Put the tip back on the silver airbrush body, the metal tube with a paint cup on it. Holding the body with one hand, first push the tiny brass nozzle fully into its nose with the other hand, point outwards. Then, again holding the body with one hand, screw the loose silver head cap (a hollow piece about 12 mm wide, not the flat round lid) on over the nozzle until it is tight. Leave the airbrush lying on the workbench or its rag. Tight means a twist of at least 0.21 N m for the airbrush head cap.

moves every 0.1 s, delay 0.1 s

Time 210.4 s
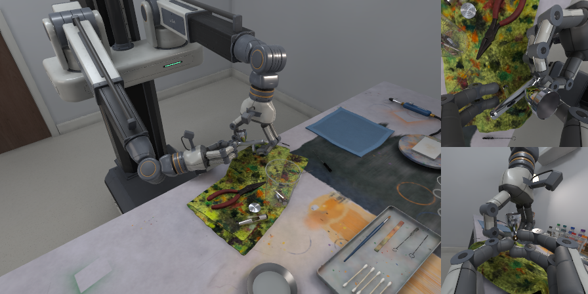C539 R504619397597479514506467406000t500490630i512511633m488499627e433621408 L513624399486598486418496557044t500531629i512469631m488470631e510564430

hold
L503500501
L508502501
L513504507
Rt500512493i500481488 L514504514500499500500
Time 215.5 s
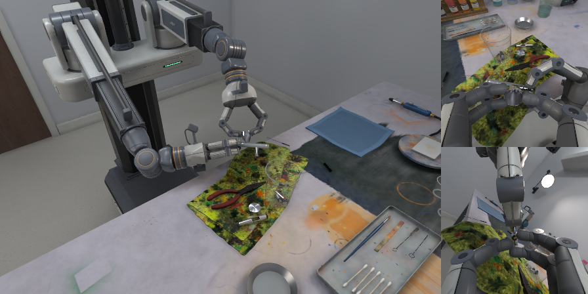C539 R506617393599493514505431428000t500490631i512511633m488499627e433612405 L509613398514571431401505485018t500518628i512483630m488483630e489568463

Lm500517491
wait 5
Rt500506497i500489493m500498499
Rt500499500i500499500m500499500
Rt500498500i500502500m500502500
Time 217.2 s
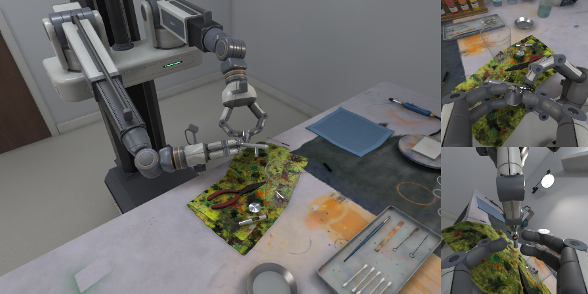C539 R506617393599493514505431428020t500480630i512518631m488517630e433612405 L509613398513572431401505486018t500518628i512482631m488483631e489568463

Rt500501500
Rt500501500m500501500 Lt500483491i500518489m500517490
hold
hold
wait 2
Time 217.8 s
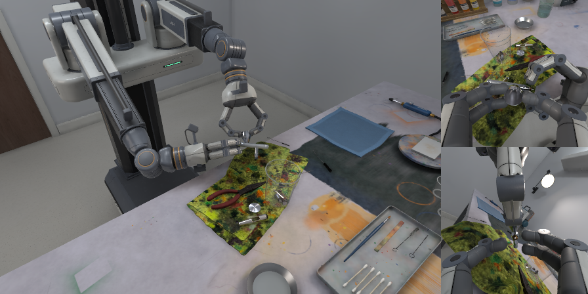C539 R506617393599493514505431428020t500481630i512518631m488518631e433612405 L509613398513572431401505486018t500518629i512483631m488484631e489568463

hold
R500498501500502502500 Lt500486493i500515491m500514492
R499498501501505505500 Lt500489495i500513493m500512493
R499497502502507506500 Li500513492
R499497502502508507500
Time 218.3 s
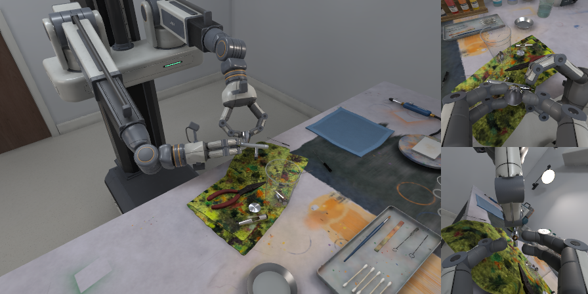C539 R506617393599496511505432427020t500481630i512518631m488518631e433610407 L509613398513572431401505486018t500518629i512483631m488484631e489568463

R499497502502508508500
R499497501502508508500
R499498501502507506500
hold
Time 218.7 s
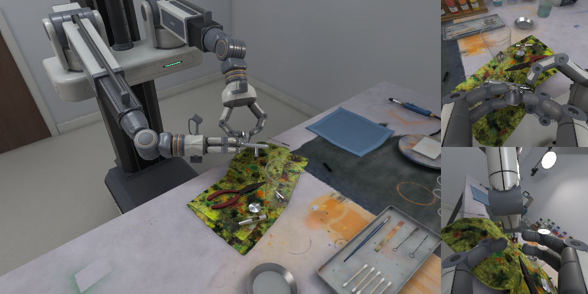C539 R506617393600507498504435424020t500481630i512518631m488518631e432604413 L509613398513572431401505486018t500518629i512483631m488484631e489568463

hold
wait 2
Rt500504500i500496500m500496500
Rt500505500i500495500m500495500
Ri500495500m500495500
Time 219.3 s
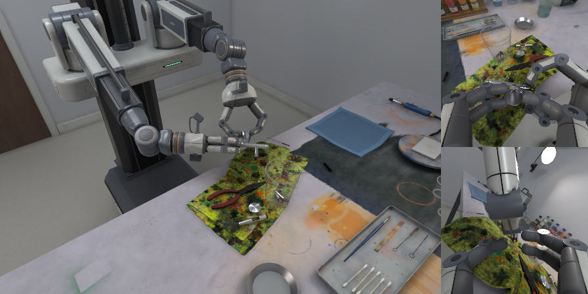C539 R506617393600509496503435424019t500482629i512518631m488517631e431603415 L509613398513572431401505486018t500518629i512483631m488484631e489568463

Rt500504500i500495500m500495500
Rt500503500i500495500m500495500
Rt500503500i500495500m500495500
Rt500504500i500495500m500495500
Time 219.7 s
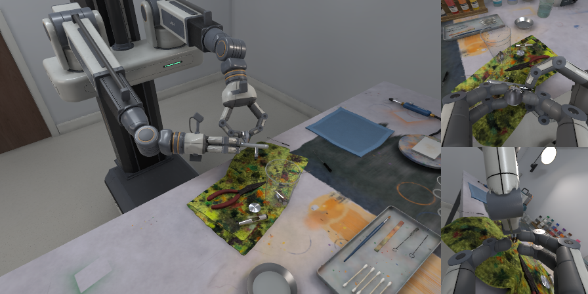C539 R506617393600509496503435424006t500487630i512511631m488510631e431603415 L509613398513572431401505486018t500518629i512483631m488484631e489568463

Rt500504500i500500499m500495500
Rt500503498i500496498m500498499 L499498500
Rt500509493i500490494m500493495
Rt500515487i500484489m500489491
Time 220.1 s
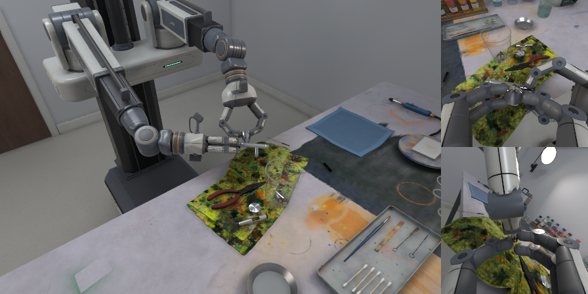C539 R505617393600509496503435424002t500489630i512511632m488506631e431603415 L509613398513571431401505485018t500518629i512483631m488484630e489568463

Rt500517486i500482488m500488491
Rt500518486i500480488m500491495
Ri500479488 Lt500488494i500514491m500513492
Rt500518486 Lt500486493i500516490m500514491
Rt500519486i500478487m500493496 Lt500488494i500514491m500513492
Lt500486493i500516490m500514491
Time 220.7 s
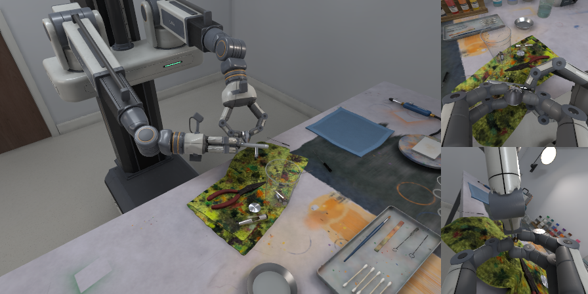C539 R505617393600509496503435424000t500490630i512512632m488498626e431603415 L509613398513572431401505485018t500518629i512483631m488484630e489568462

Lt500484492i500517489m500516490
Lt500483491i500518489
Rt500519485i500476486m500493495
hold
R500499501504500500500
R500499502508501499500
R500499502511501499500
R501498502511501500500
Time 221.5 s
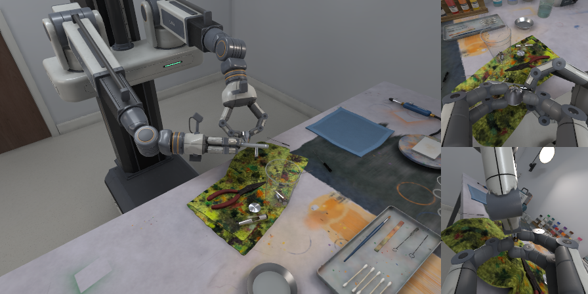C539 R505617393600508496502439420000t500490630i512512633m488497626e431603415 L509613398513572431401505485018t500518629i512483631m488484630e489568462

R501498501511501500500
R500498501511501499500
R500498501511501499500
R500498501511501499500
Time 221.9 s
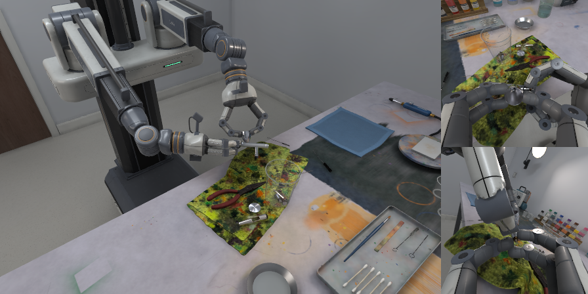C539 R505617394600508496501452412000t500491630i512512633m488497626e431603416 L509613398514572432401505485018t500518629i512483631m488484630e489568462

R501498501507500500500i500476484m500492495
R501498500503500500500
hold
hold
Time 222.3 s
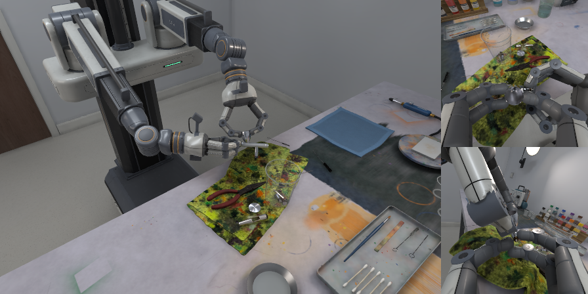C539 R505617394600509497500461408000t500491630i512512633m488497627e431603416 L509613398514572432401505485018t500518629i512483631m488485629e489568462

R500498501505500500500i500475483
R500498501510501500500
R500498501512501499500
R501498501512501499500 Li500518488m500515493
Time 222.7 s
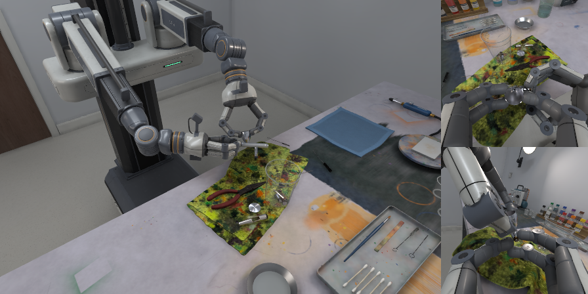C539 R505617394600509496499469405000t500491630i512512634m488497627e431603416 L509613398514572432401505485017t500518629i512483631m488485629e489568462

R501498500508501499500
hold
hold
R500498500505500500500
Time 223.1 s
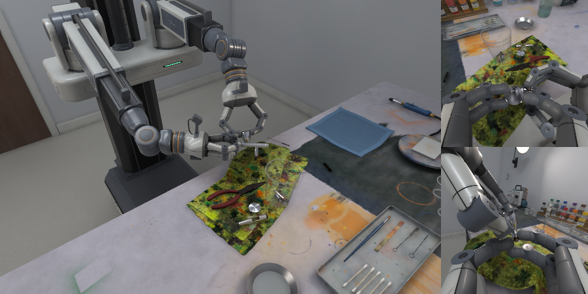C539 R505617394600508496498477403000t500491630i512512634m488496627e431604416 L509613398514572432401505485017t500518629i512483631m488485629e489568462

R500498501510501500500t500519486i500475482
R500498501512501500500
R501497500511501499500
R501497500507501499500
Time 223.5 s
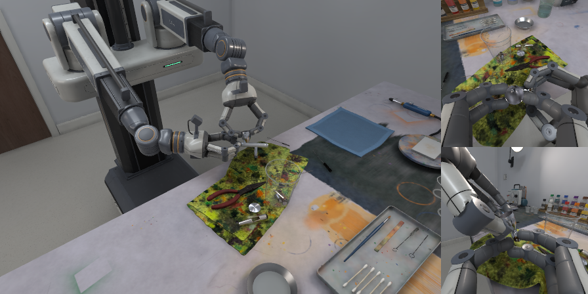C539 R505617395600509497498489401000t500491630i512512634m488496627e431603416 L509613398514572432401505485017t500518629i512483631m488485629e489568462

hold
R500499500i500475481
hold
Rt500515490i500480487m500494496
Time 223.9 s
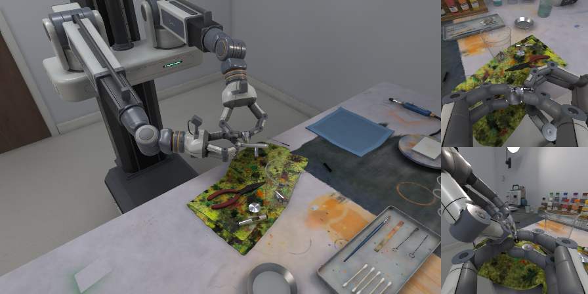C539 R505617395600508496497494400000t500491630i512511633m488497627e431603417 L509613398513572432401505485017t500518630i512483631m488485630e489568462

Rt500505497i500493496m500498498
Rt500499500i500501500m500501500
Rt500498500i500503500m500502500
Rt500496500i500505500m500503500 Li500519487m500514493
Rt500495500i500505500m500505500 Lt500486492i500516489m500511494
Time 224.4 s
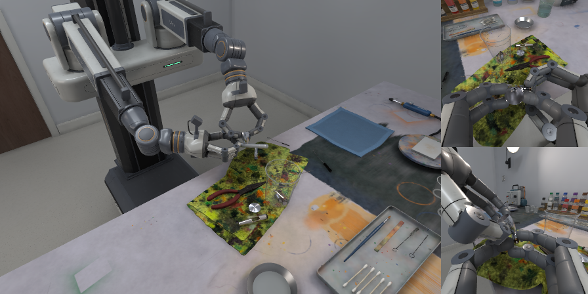C539 R505617395600508496497494400000t500490630i512512633m488497627e431603416 L509613398514572432401505485017t500518630i512483631m488485630e489568462

Rt500488501i500510498m500517502 Lt500488494i500515490m500509495
Rt500491500i500507498m500519503
Ri500504498m500516503
Rt500498499m500509502
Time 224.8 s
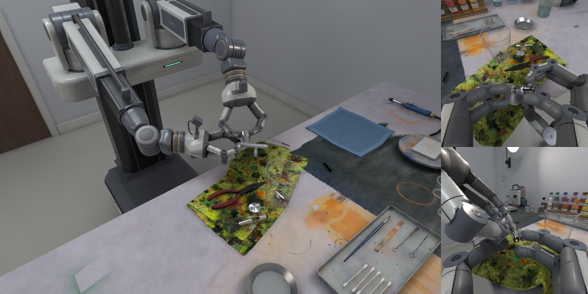C539 R506617395600508496497494400017t500481631i512520632m488510628e431603416 L509613398513572431401505486017t500519629i512483631m488486630e489568462

Ri500499499
Rm500502501
hold
hold
hold
Rm500501500
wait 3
R496498501
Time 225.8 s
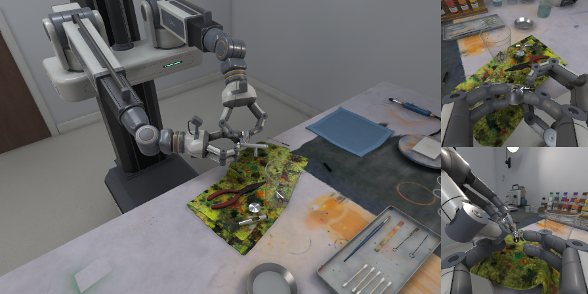C539 R506617395600508496497494400025t500478630i512520631m488520630e431603416 L509613398513572431401505486017t500519629i512483631m488486630e489568462

R491498501
R484497502
R479497502
R475497502
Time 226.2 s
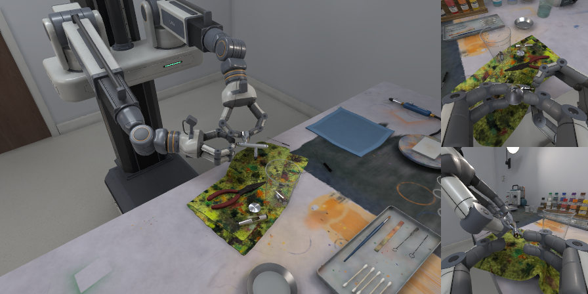C539 R502617395600508496497494400025t500478630i512520631m488520630e428603417 L509613398513572431401505486017t500519629i512483631m488486630e489568462

R473496501500500501500
R466495496501502503500
R459494489502505505500
R456493481503509508500
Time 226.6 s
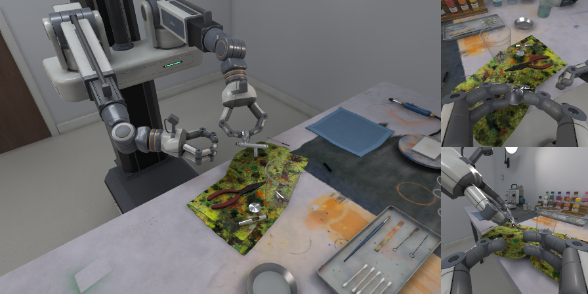C539 R488616393599511494495495400025t500478630i512520631m488520630e419601418 L509613398513571431401505486017t500519629i512483631m488486630e489568462

R458493475505511511500
R460493473505511512500
R461493472505512512500
R461493472505512513500
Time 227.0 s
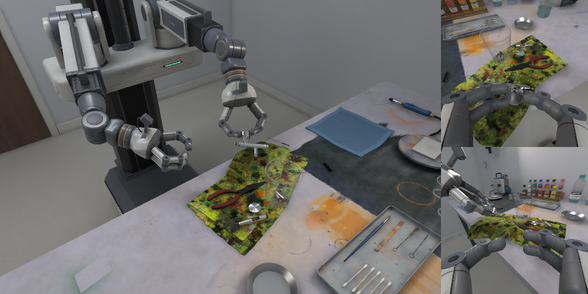C539 R471614382594527481481499402025t500478630i512520631m488520630e406592417 L509613398513571431401505486017t500519629i512483631m488486630e489568462

R460493471505512513500
R460493472505512512500
R462493473505512512500
R469494478504510510500
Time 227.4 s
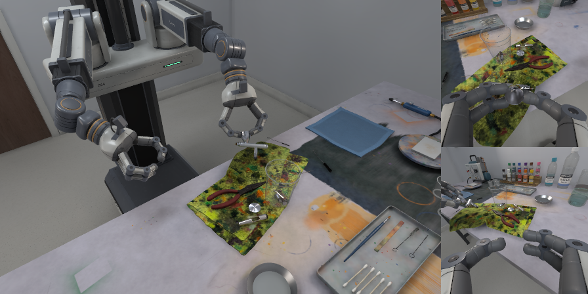C539 R454612370584545468464501407025t500478630i512520631m488520630e398581414 L509613398513571431401505486017t500519629i512483631m488486630e489568462

R478495484502507507500
R488497492501504504500
hold
hold
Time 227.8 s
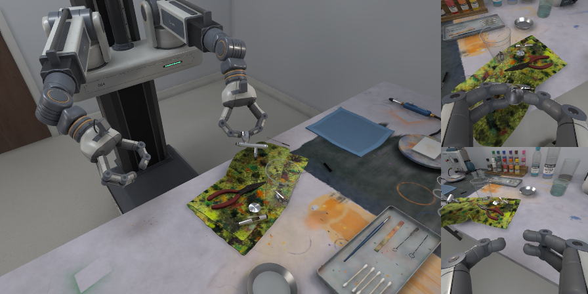C539 R446611363576553462456500410025t500478630i512520631m488520630e394576411 L509613398513572431401505486017t500519629i512483631m488486630e489568462

hold
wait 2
R501499501
hold
hold
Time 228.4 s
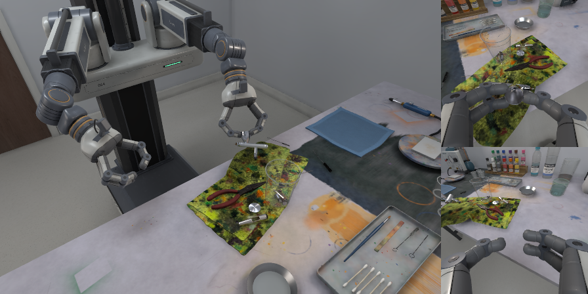C539 R446611363576553462456500410025t500478630i512520631m488520630e394576411 L509613398513572431401505486017t500519629i512483631m488486630e489568462

hold
L501499501497499499500
L503499502493498499500
L505499503488497499500
L507498502485496498500
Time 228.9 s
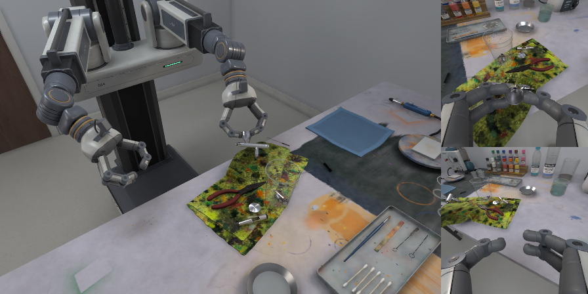C539 R446611363576553462456500410025t500478630i512520631m488520630e394576411 L510613398515567427401505483017t500519629i512483631m488486630e489570464

L507499502485494498500
L507500502485493498500
L506500502486493497500
L506501502487492497500
